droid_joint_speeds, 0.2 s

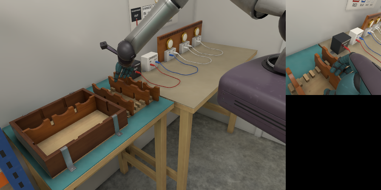R joints 0 73 37 79 63 -49 -27, 698 203 130, 32 29 -90, 72 -69 3, 40, tips 15 19 125, 21 74 125, 5 74 126, -13 74 122, -27 77 109. Torso joints 892. Camera -140 521 549, 76 -41 -51, -50 -86 -6

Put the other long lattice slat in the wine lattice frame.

[0.13, 0.06, 0.02, -0.12, 0.24, -0.33, 0.18, 0.59, 0.000, 0.000, 0.000, 0.000, 0.000, 0.000, 0.000, 0.000, 0.000, 0.000, 0.000, 0.000, 0.000, 0.000, 0.000, -0.001]
